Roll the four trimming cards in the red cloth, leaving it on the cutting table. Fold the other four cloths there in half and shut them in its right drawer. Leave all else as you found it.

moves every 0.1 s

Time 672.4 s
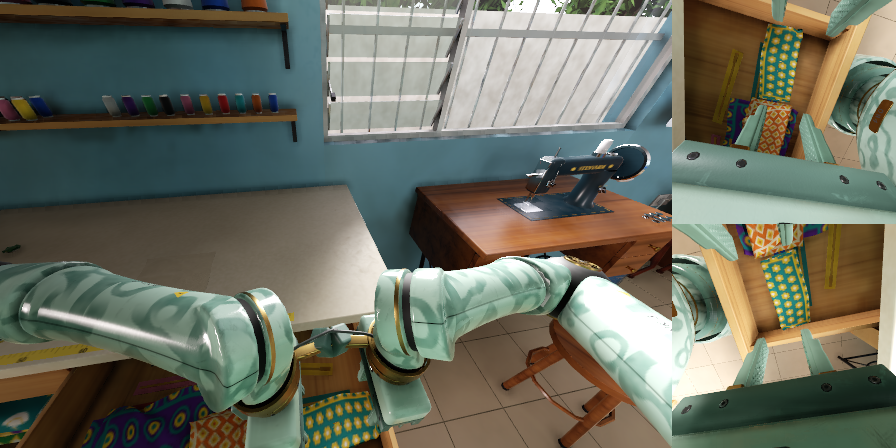C535 R509605277488599498480499598043e581569301 L483605272513599503520500402043e404551279 E490535

R498468508 L494469508
R499481505 L497481505
L499493501
hold
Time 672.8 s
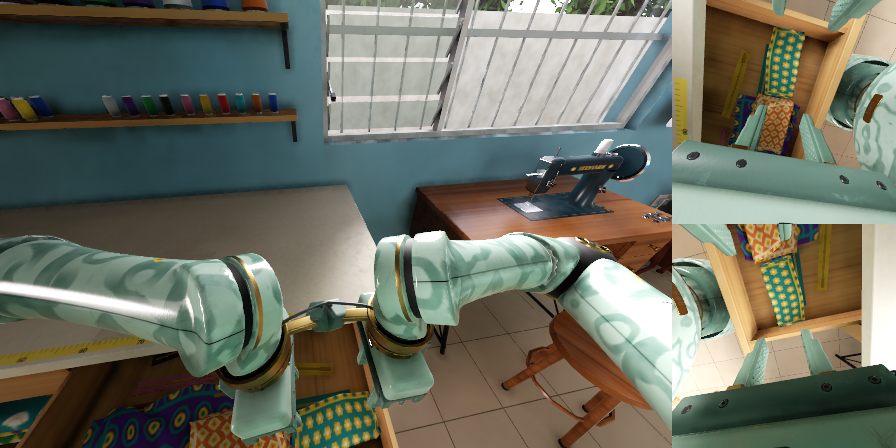C535 R508596280488599498480500598043e580562303 L481596274513599503520500402043e402543278 E490535

R500500499
hold
hold
hold
L501501500
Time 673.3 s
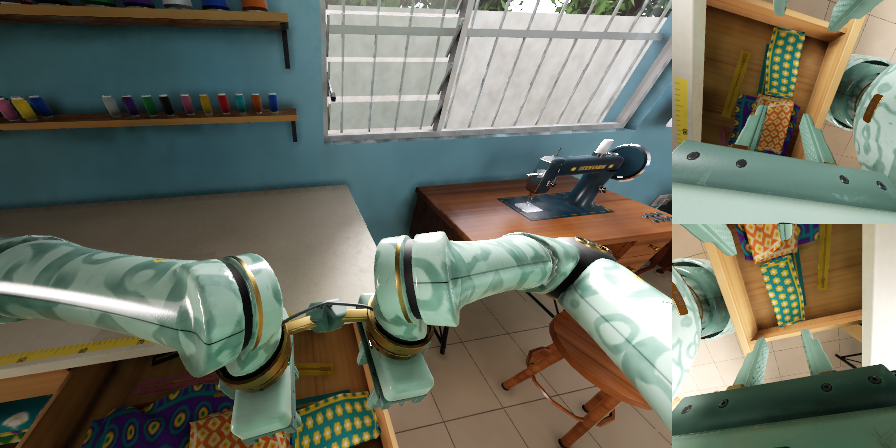C535 R508596279488599498480499598043e580562303 L481596274513599503520500402043e402543278 E490535

hold
L500500500
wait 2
B500502500
B500509500
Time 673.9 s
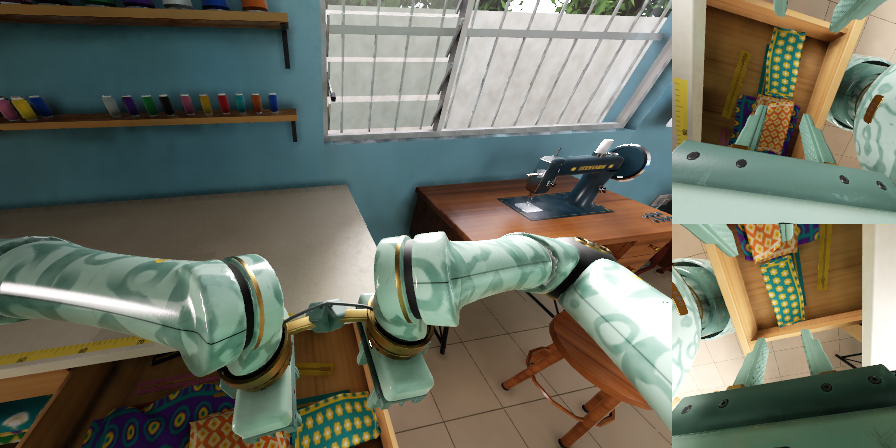C535 R508596279488599498481499598043e580562303 L481596275512599503520500402043e402544278 E490535

B500519500
L498499499500500500500 B499530501
B499539501
R499499499 B499547501
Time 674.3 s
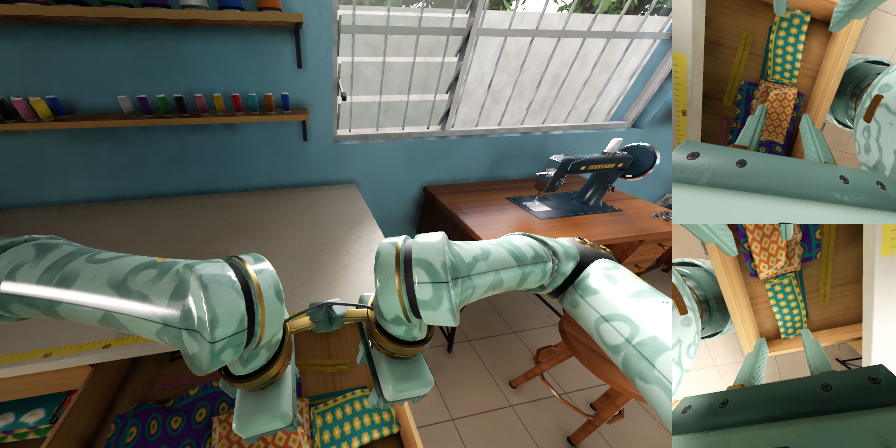C535 R508596279488599498480499598043e580562303 L481596275512599503520500402043e402543278 E490535

B499552501
B499558501
L499500499 B499561502
B499562502
